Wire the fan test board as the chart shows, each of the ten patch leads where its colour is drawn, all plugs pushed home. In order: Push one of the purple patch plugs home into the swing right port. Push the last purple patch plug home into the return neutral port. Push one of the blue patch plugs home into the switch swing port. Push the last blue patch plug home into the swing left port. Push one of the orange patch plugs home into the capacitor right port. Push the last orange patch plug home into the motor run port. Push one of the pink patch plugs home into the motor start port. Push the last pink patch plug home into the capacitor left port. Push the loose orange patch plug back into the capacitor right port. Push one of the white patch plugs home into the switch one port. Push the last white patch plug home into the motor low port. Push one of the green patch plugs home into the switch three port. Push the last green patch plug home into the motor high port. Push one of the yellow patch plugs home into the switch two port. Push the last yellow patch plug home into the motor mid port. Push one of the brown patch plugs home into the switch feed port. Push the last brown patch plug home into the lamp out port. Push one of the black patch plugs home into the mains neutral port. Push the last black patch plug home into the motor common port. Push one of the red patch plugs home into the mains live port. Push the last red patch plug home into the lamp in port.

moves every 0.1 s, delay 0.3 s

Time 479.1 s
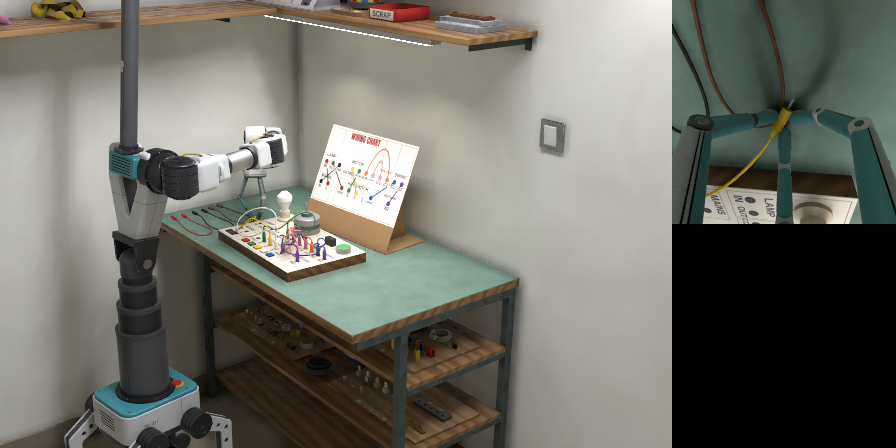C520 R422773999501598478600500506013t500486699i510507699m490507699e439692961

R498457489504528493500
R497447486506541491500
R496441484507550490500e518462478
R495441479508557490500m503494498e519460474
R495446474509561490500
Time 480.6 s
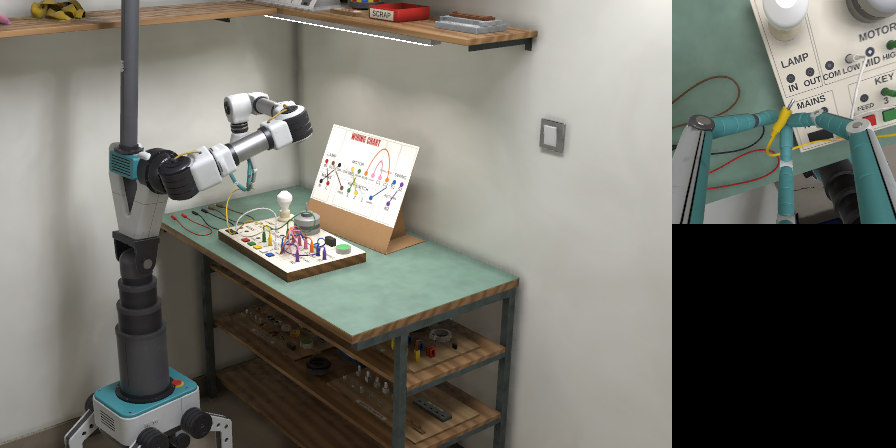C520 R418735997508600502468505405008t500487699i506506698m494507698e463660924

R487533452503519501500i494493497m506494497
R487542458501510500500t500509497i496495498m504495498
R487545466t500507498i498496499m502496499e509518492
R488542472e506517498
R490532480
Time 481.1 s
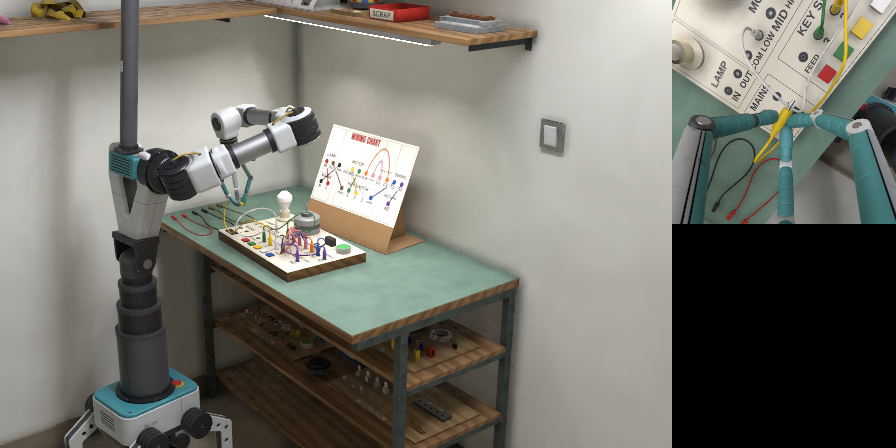C520 R414742972511599509421514441008t500487699i506506698m494507697e469658906

R493523486
R495512492500500500500
Rt500508497i497495498
hold
R499499500
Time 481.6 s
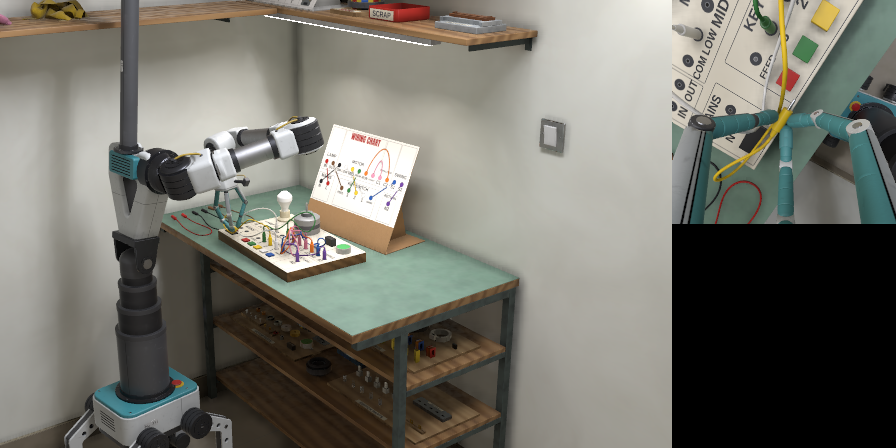C520 R410759961511599508419514443009t500487700i506507698m493507698e471665906

hold
R499500500t500507498i498495499
R498505501499500499500t500506499i500496500m501497500
R496510502498500498500m500497500
R496514503497499497500
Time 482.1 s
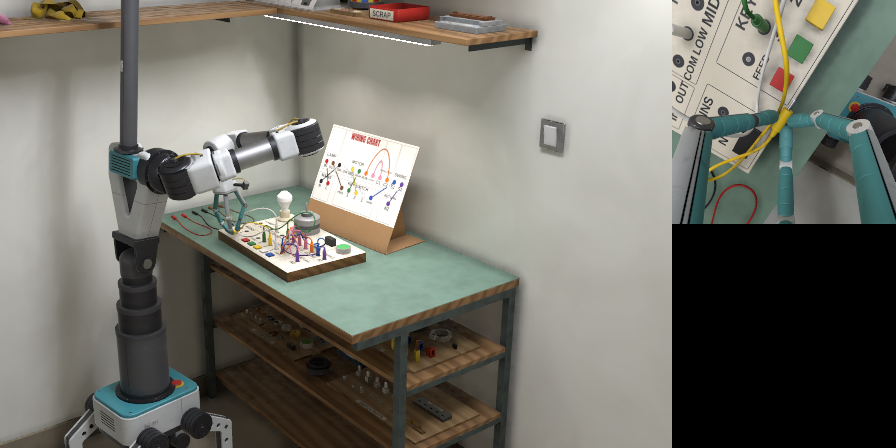C520 R409760960511599508419514443008t500487699i506507698m493507698e472666906

R496514503495500496500
R496511504491501493500i500497500m500497500
R495507505486503489500t500505499
R494504507480503485500i501497500m499497500e466492568
R493505507477504482500e458496574
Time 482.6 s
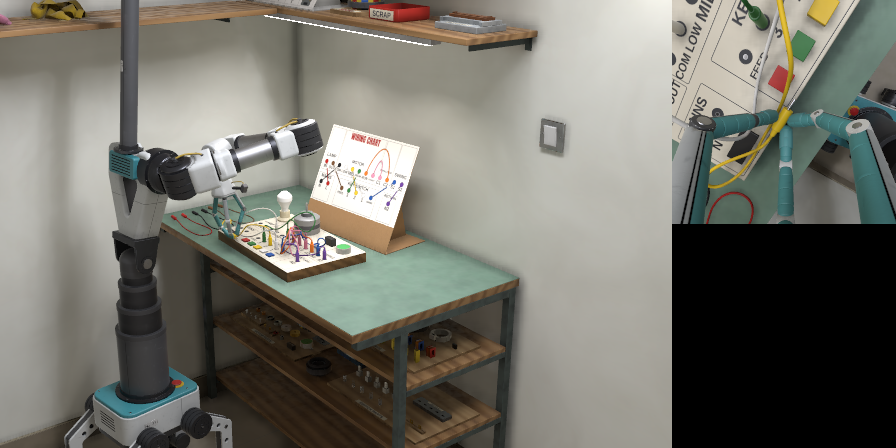C520 R409764960514599505419514442009t500487700i506507698m493507698e470667912

R494506507475505480500m499498500
R494507507475506480500
R495507506475506480500e449513561
R495508505475506481500t500504499m499498500e444511556
R496509505475506481500e443515551
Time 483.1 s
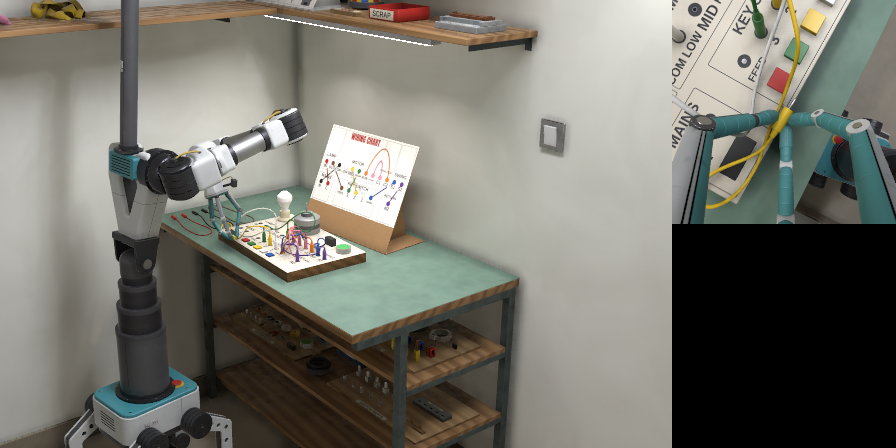C520 R408766961534591477420516442010t500487700i507508699m493507698e456665939

R497509504475506481500
R498508503479505484500
R499506501484504487500
R499504499491503493500
R500503498
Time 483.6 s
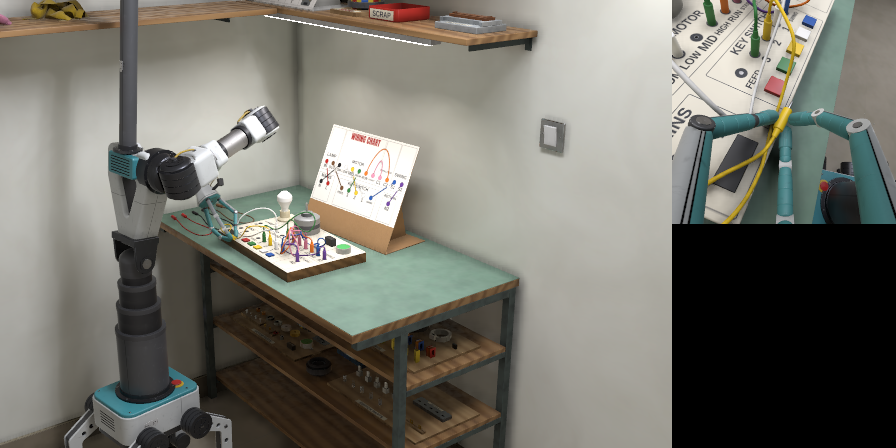C520 R408766962554563444420519443010t500487699i508507699m492507699e432671963

hold
R501502497500500500500
hold
hold
R501500497t500506499i498496499m502498500
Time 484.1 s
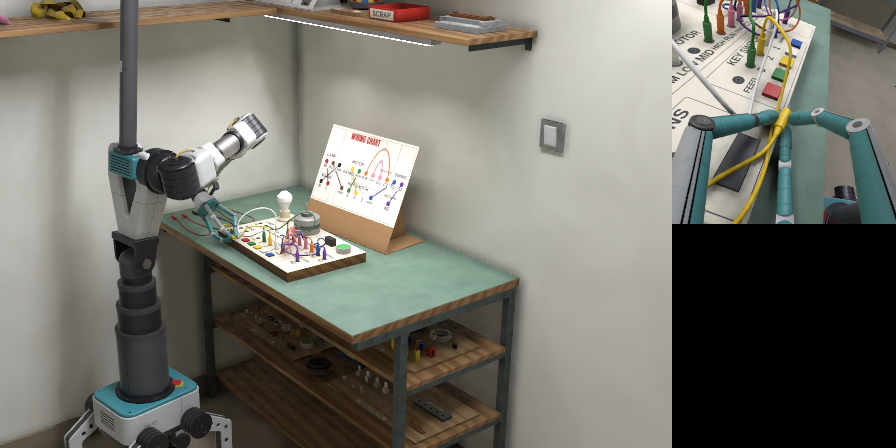C520 R407767962558547434420520444010t500487700i508507699m492506698e424678969

R501497497501500501500t500511497i491493496m508494497
R502489496504500502500t500517494i484489492m515490493
R504480496509501504500t500519493i482487491m517489492
R508467496517501506500t500515495i486489493m513490494e527452472
R511457496524501508500t500513495i488490494m510491495e535436457
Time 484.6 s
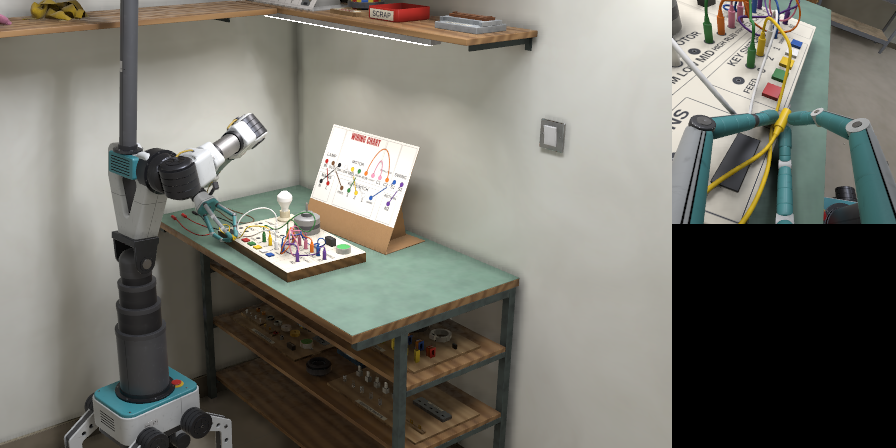C520 R408766962559547434420521443009t500487700i508506699m493506699e424678969

R517449495532502511500t500515495i486489493m512490494e547426434
R522446494538503513500t500517494i484487492m515489493e558431411
R530451495541504515500i483487492
R536459495541504516500
R541471496538504516500t500517494
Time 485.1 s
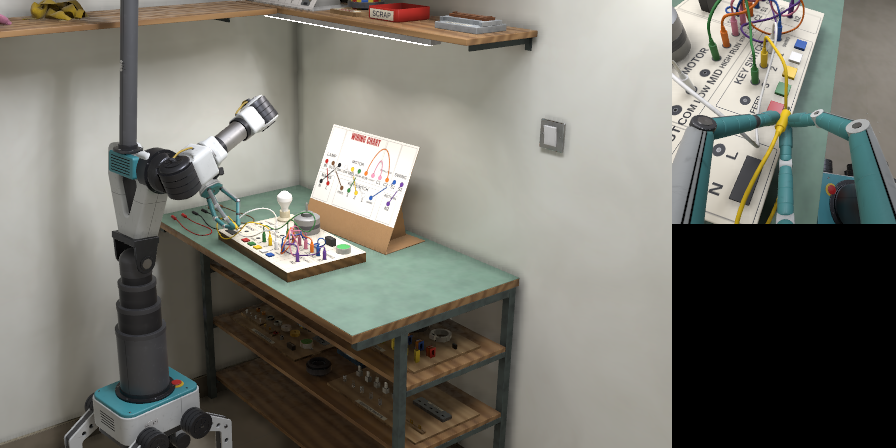C520 R412752962551572453417528452007t500489699i506507698m494506698e441651948

R545481496536504516500
R547490497534504515500
R548497498533504515500
R548503498532504516500e516564374
R545513498529504515500e503567386
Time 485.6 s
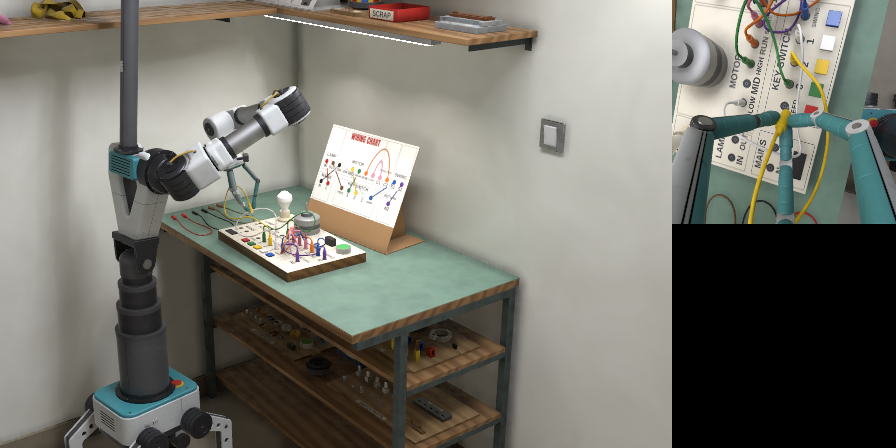C520 R426740963531595496408529473006t500489699i506507698m494506698e463645905

R540522498526504513500
R530529498520503510500
R520531500514502507500
R510529500
R503524501
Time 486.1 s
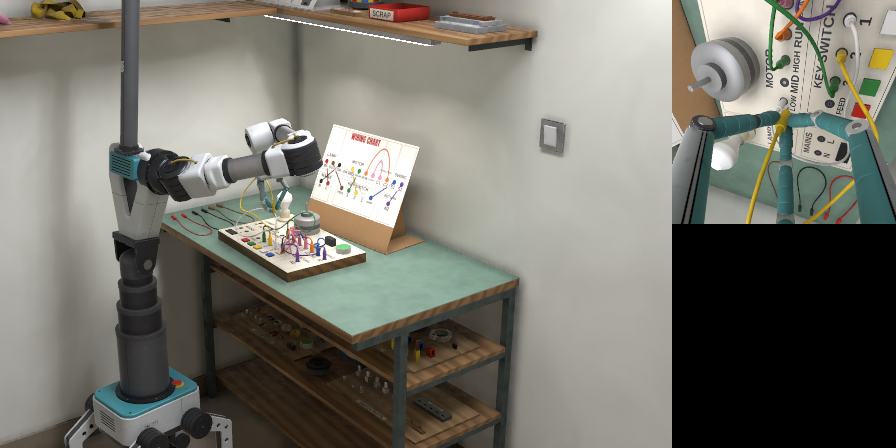C520 R444743965509592539402515488006t500489699i506507698m494506698e471669855

R499515501501500500500
hold
hold
hold
R499501502497500500500
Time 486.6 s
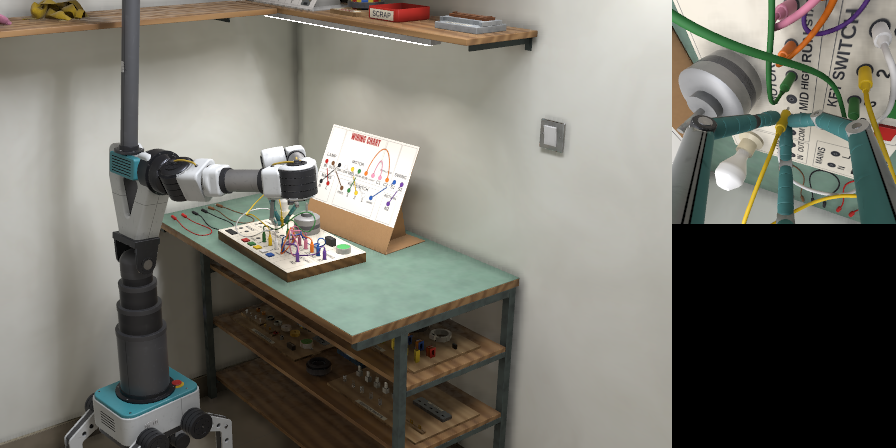C520 R450754966504587550401509491006t500489699i506507698m494506698e469680845

R499503505494500500500
R499507509490500500500
R498509512488500500500
R498509511489500500500
R498508508492500500500
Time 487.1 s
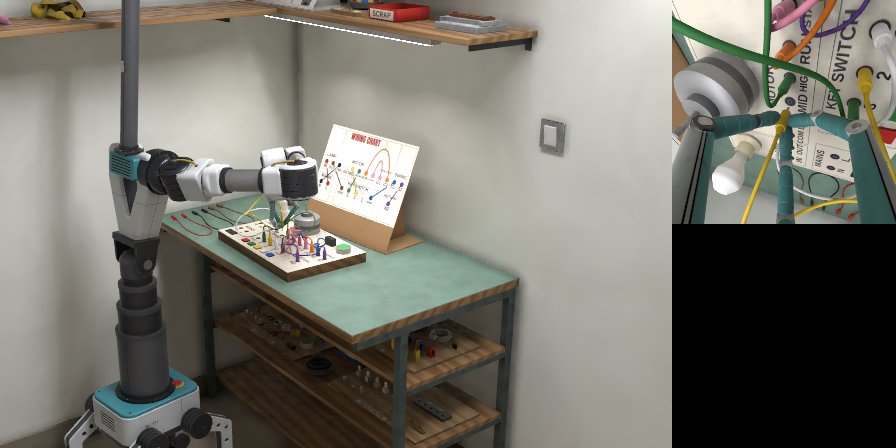C520 R450756966504588548401509491006t500489699i506507698m494506698e469680847

R499507504e502495512
R499506501498500500500e501498504
R499504500i484486492m515488493
R499503500
hold
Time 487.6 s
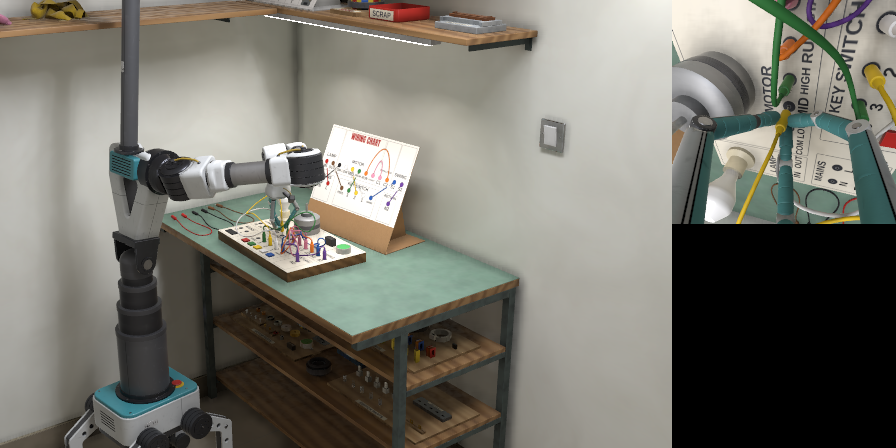C520 R450760969503593535401507490006t500489699i506507698m494506698e473675860

R499502500
hold
hold
R499502500
R499503501498500500500
R499504502494500501500
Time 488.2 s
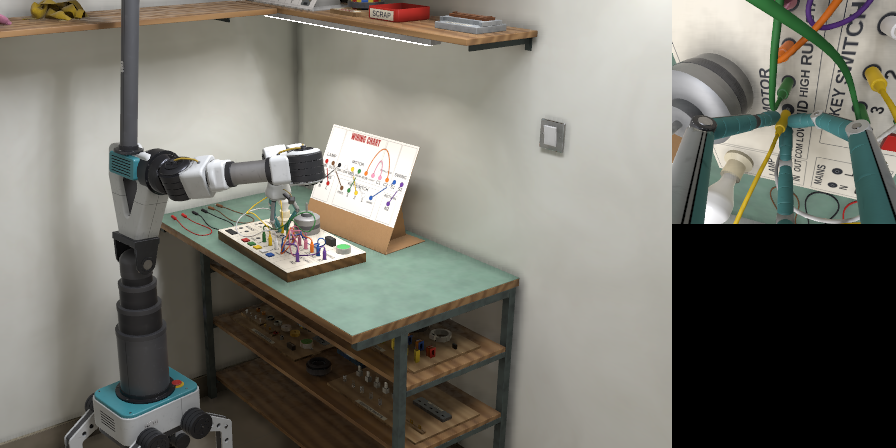C520 R450761969503594535401507490006t500489699i506507698m494506698e474675861

R499505503489500501500
R499504504488500501500
R498503503489500501500i486485492
R498503501492500501500
R499503500i484487492
R499503499498500500500
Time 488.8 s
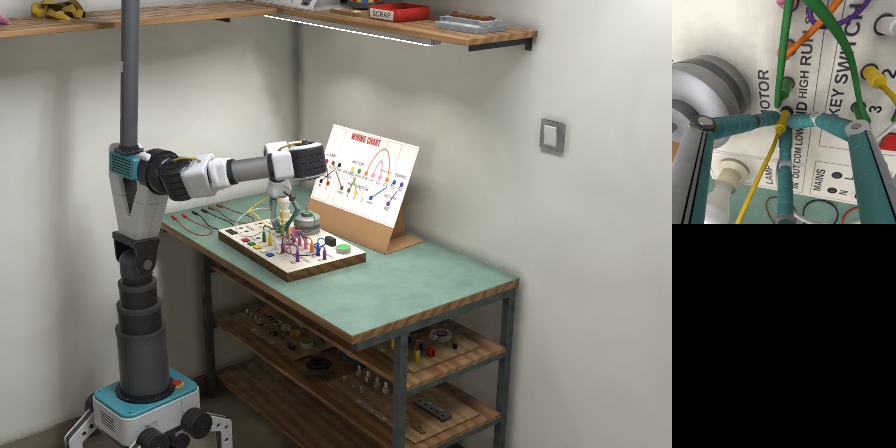C520 R450762969502597523401505489006t500489699i505507698m494506698e475672870

hold
hold
R498502499i485487492m515489493
R499499499499500500500t500512496i490490495m510492495
R499494500494500501500t500504499i500496499m501497499
R499489502488500501500t500498500i507500501m494501501
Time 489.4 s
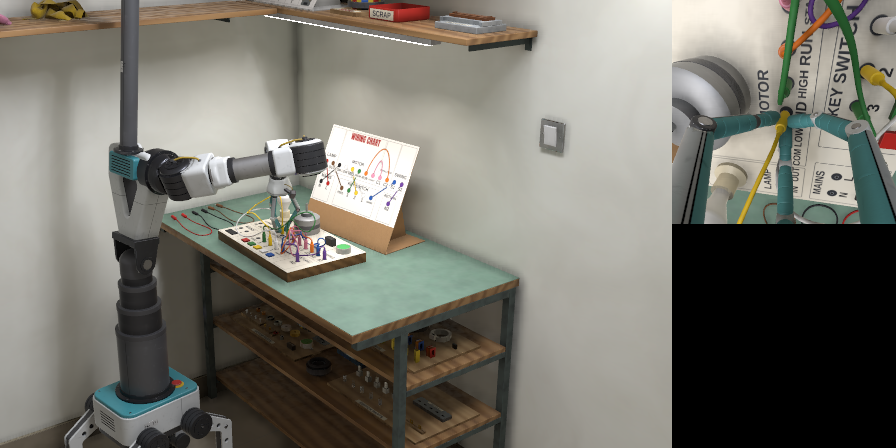C520 R450762969502598520401504489006t500489699i505507698m494506698e475672873

R499484504484500502500t500497500i507500501m493501502
R499481505485500501500t500497500i506500501m494501502
R499485503490500501500m495501502
R498492501495500500500t500500501i501500500
Rt500501500i499500500m499500500
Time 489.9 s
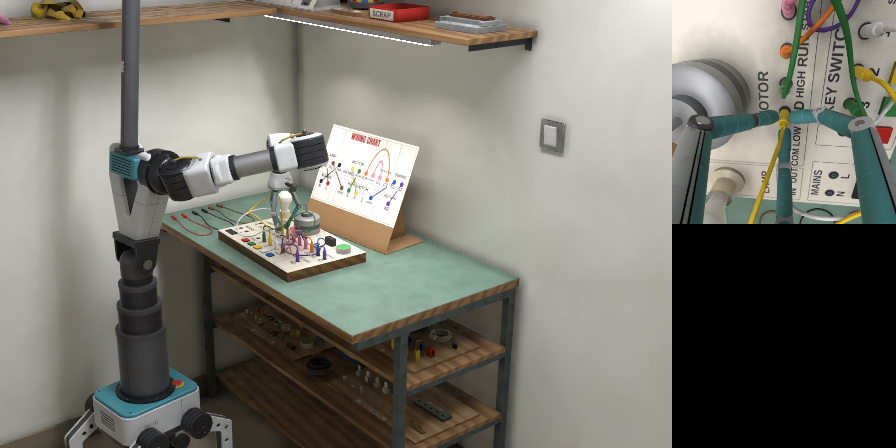C520 R450759969500600507401501489014t500486699i512507699m489507699e475669880

Rt500502500i497499500m504498499
Rt500506500i496498500m506497499
Rt500505500i496498500
Rt500505500i496498500m505498500
Rt500506500i496498500m504498500
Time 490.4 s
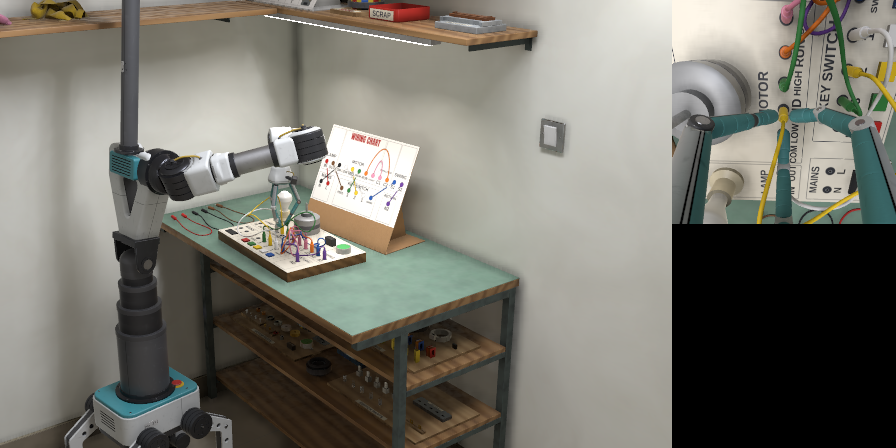C520 R450757969500600500401500489014t500487700i511507700m488506700e474666885

Ri496497500m504497500
Rt500503499i496498499m503498499
Rt500508497i490494496m510494496
Rt500511495i487492494m513492494
R499501500t500510496
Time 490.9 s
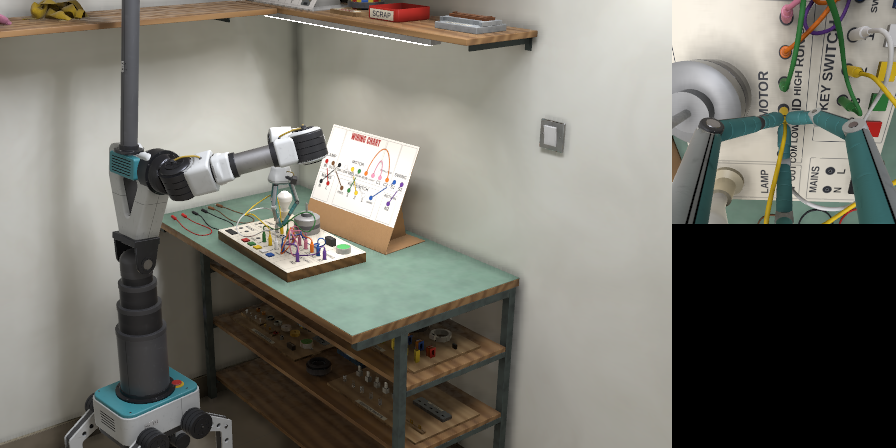C520 R450756969500600500401500489002t500493700i507505700m493504700e474666885

R499503500
R499507500
R499511500
R500514500
R500516499
R501517499
R501518498
R500514499
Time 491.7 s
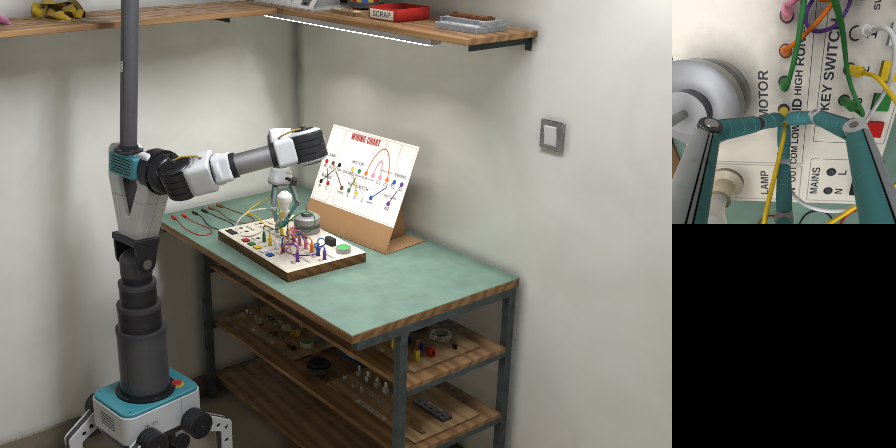C520 R450758969500600501401500489001t500494699i507504699m494503699e475667886

hold
hold
R500511499t500510497i489494497m511494497e500502501
R499508499t500509497i489494498m510495497
R499503499i490495498
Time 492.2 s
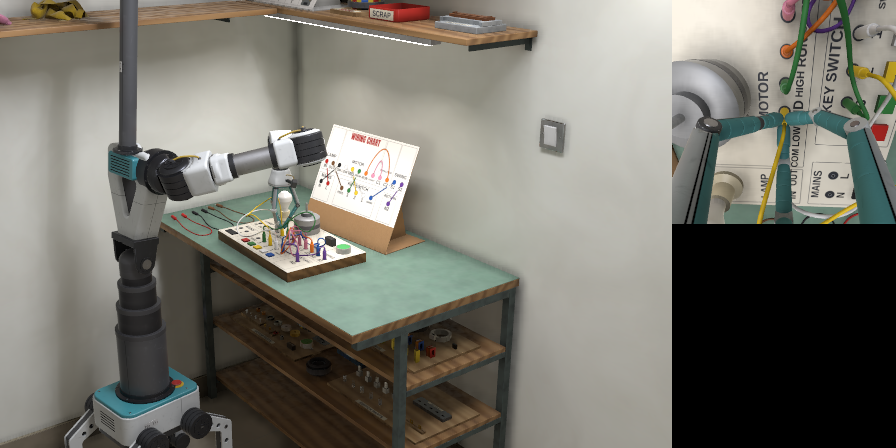C520 R450759969500600501401500489001t500493699i507504698m494503698e475668886

R499498499t500508498m509495498
R499493498t500505498i494497498m505497498
R499488498t500500499i498499499m501500499
R500479497t500491500i507504500m493504500
R500470496t500489500i509505500m492505500
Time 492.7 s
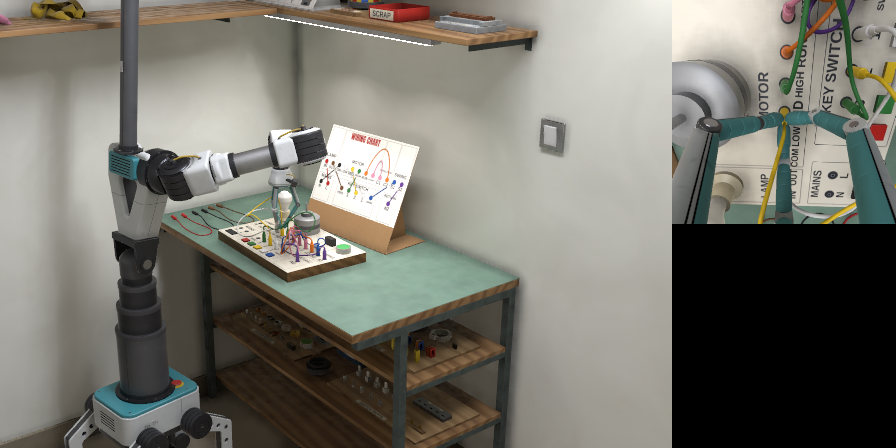C520 R450759969500600500401500489002t500493700i507504699m494503700e475667886

R501460496m491505500
R501454496t500497500m496502500
R501447497m499500500e493480490
R500445498t500501500i500499500m501499500
R499452499
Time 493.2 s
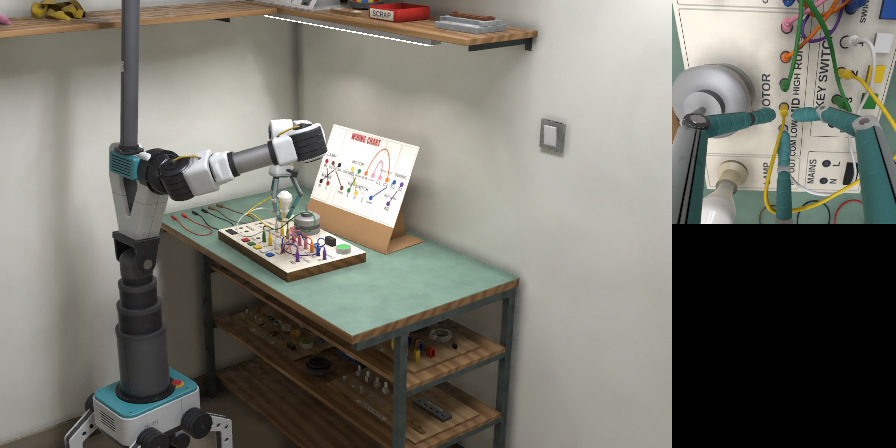C520 R451748968500600501401500489023t500482699i515509699m484509699e474664883

R499464500m501500500
R499480500
hold
R498497500
hold
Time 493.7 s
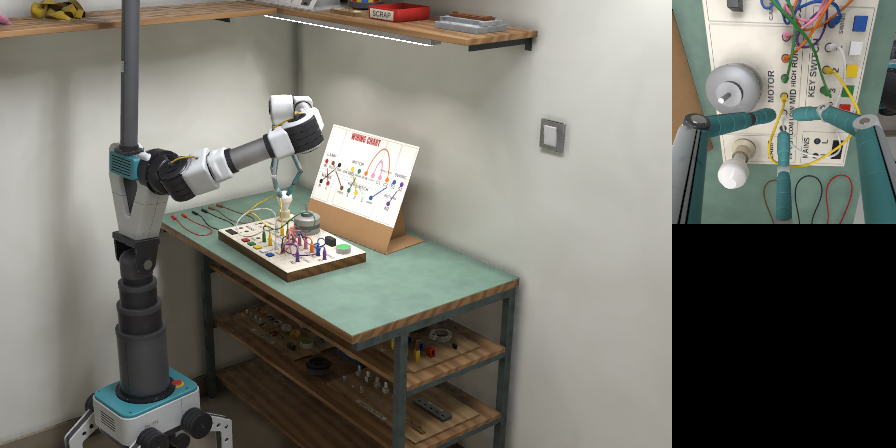C520 R451729967500600501401500489022t500483699i516508699m485509699e471656880

hold
B499500505
B495499519
B490498538
B486497551
B486498552
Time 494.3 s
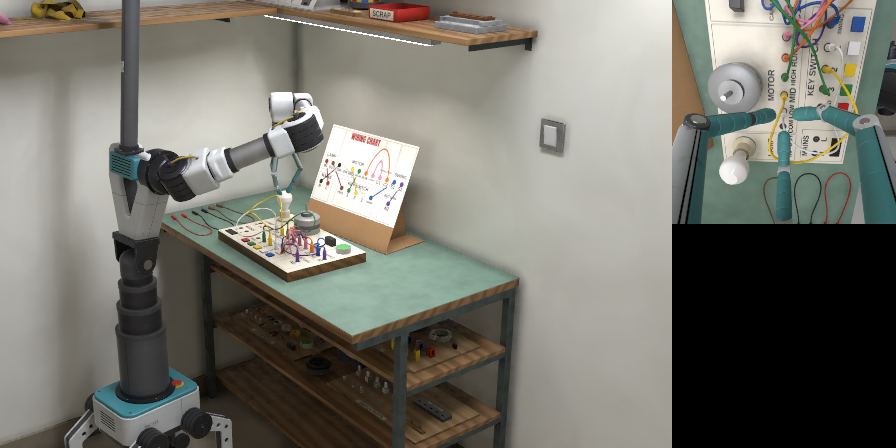C520 R451727968500600500401500488022t500483699i516508699m485509699e471655881

B489498543
B494499526
hold
hold
hold
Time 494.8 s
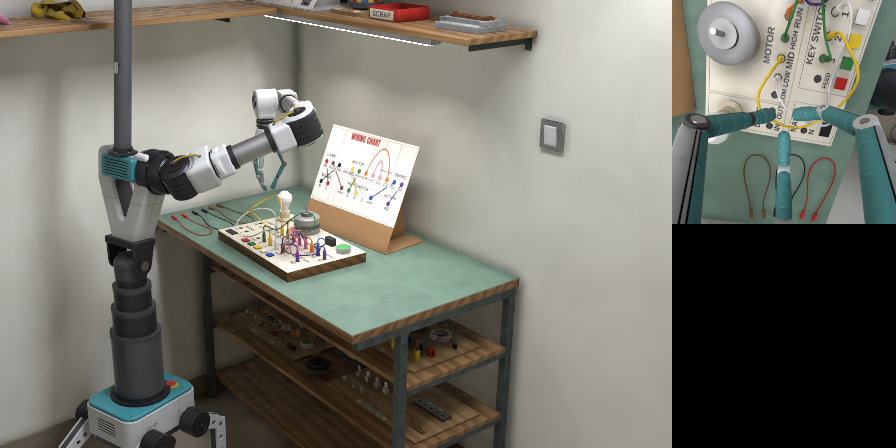C520 R437727980500600500404500472022t500483699i516508699m485509699e470655897

hold
hold
R495499506
R491499513
R485499523500496500500
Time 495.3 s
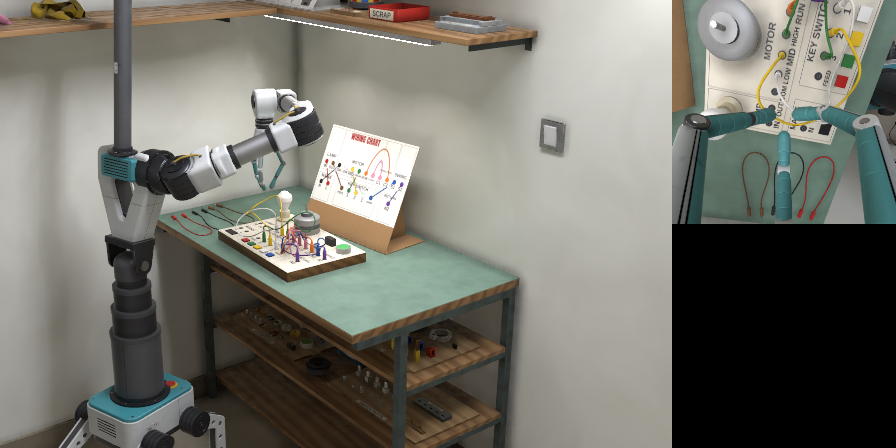C520 R436727981500600500404500472022t500483699i516508699m485509699e471655898

R481500530500491500500
R477500537501484500500
R474500542501477499500
R474500543502468499500
R474500541502460499500e487503539
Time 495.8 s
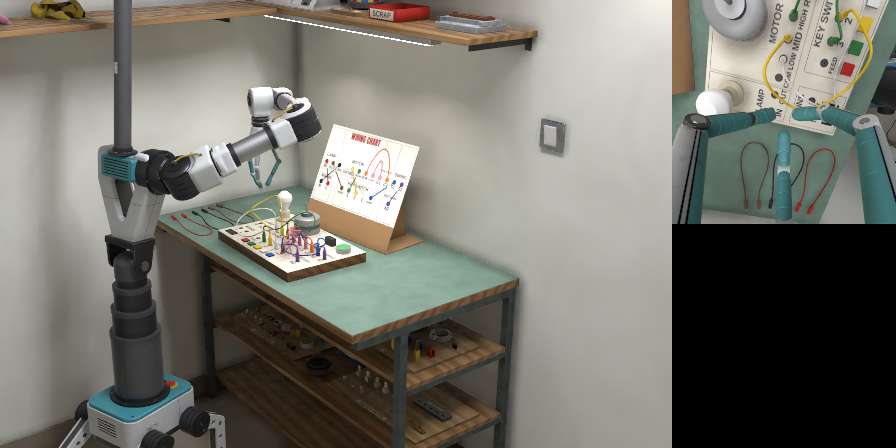C520 R432728988500600500406500466022t500483699i516508699m485509699e469654906

R476500538503455500500e488507535
R477499536503453500500e487506533
R478500536503452499500
R478499537503452499500
R477500536503451498500
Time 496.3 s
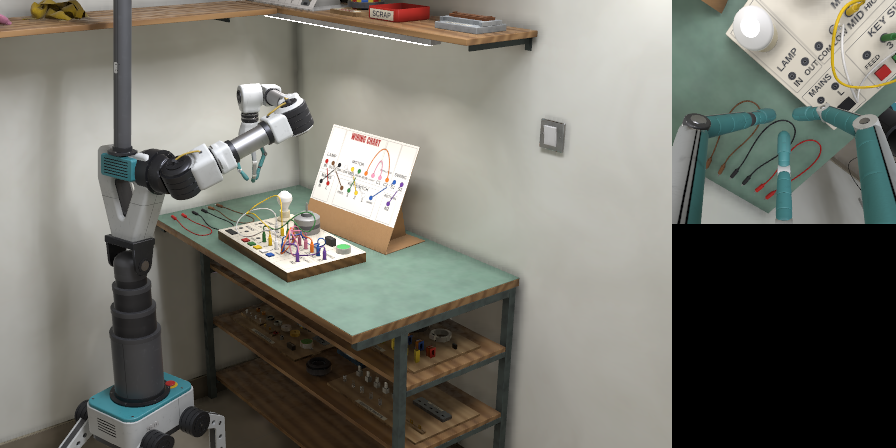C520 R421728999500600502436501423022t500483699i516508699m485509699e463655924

R477500536503451498500
R478500536503451498500
R478500537503452498500
R478500537504452497500
R477500536504452497500
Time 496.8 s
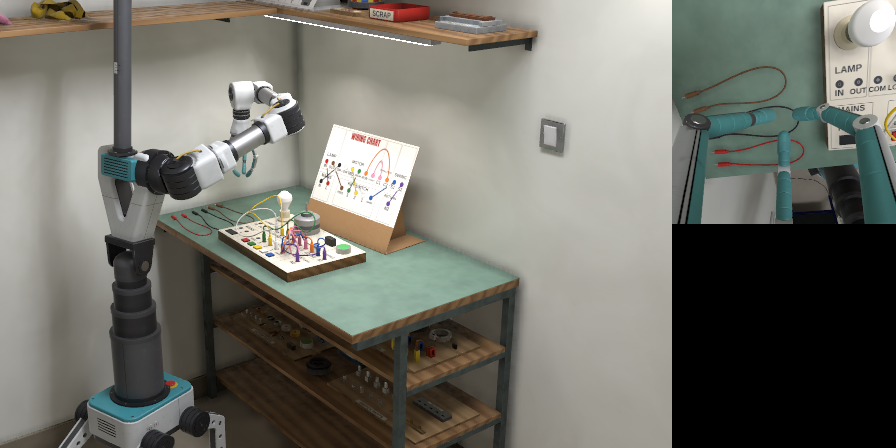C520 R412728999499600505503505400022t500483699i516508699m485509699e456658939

R477499536504452496500
R477500536504452496500e475507527
R477500536504451496500
R477500536504451496500
R478501535504451496500
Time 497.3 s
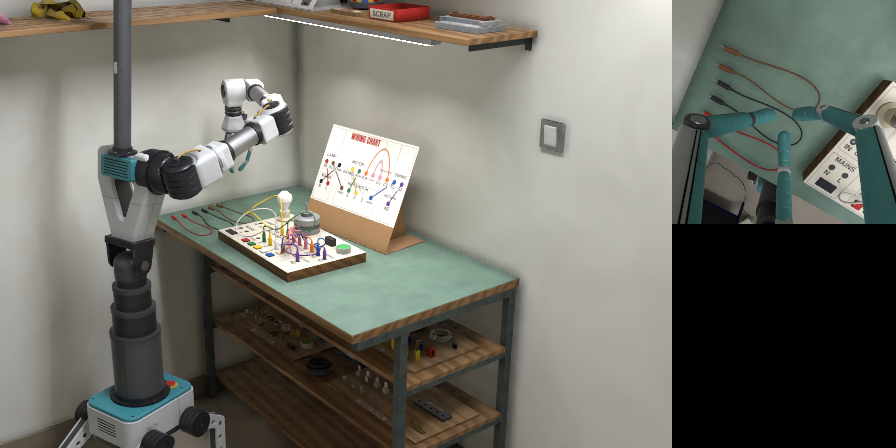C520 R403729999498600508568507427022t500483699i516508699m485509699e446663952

R479504534504452495500
R481509530504452495500
R483515527504452494500
R486522522504452494500
R489530517504454494500
